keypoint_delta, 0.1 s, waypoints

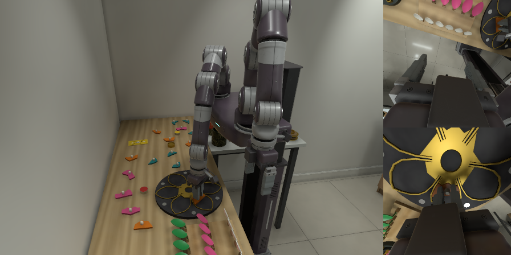R 28 739 813, 0 100 0, 56 0 83, 19. L 202 477 592, 0 100 0, -25 0 97, 94. Base. Camera 1574, 0 45 89, 100 0 0

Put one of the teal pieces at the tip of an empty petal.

R499492499500500502500499502 L501500500 B500500500
